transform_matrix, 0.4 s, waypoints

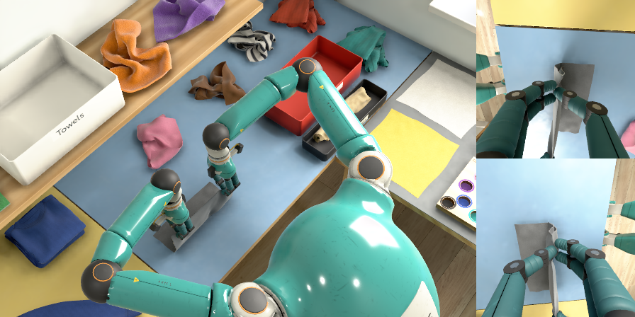R 442 -64 106, -5 0 -100, -100 0 5, 0, tips 0 -7 144, 12 7 146, -12 6 145. L 447 121 106, -4 0 -100, 100 1 -4, 0, tips 0 6 144, 12 -7 146, -12 -6 146. Base. Camera -251 590 1614, 40 -41 -82, -75 -65 -4
right matrix: -0.002 -0.999 -0.054 0.442 -1.000 0.002 0.001 -0.064 -0.001 0.054 -0.999 0.106; gripper: 0.000; thumb: 0.000 -0.007 0.144; index: 0.012 0.007 0.146; middle: -0.012 0.006 0.145
left matrix: -0.007 0.999 -0.037 0.447 1.000 0.007 -0.001 0.121 0.000 -0.037 -0.999 0.106; gripper: 0.000; thumb: 0.000 0.006 0.144; index: 0.012 -0.007 0.146; middle: -0.012 -0.006 0.146
base: 0.000 0.000 0.000

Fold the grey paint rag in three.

right matrix: -0.003 -0.987 -0.159 0.455 -1.000 0.002 0.001 -0.064 0.000 0.159 -0.987 0.098; thumb: 0.000 0.000 0.141; index: 0.012 0.000 0.144; middle: -0.012 0.001 0.143
left matrix: -0.002 0.990 -0.142 0.459 1.000 0.002 0.000 0.121 0.000 -0.142 -0.990 0.097; thumb: 0.000 -0.001 0.141; index: 0.012 -0.001 0.143; middle: -0.012 0.000 0.143
base: 0.000 0.000 -0.001
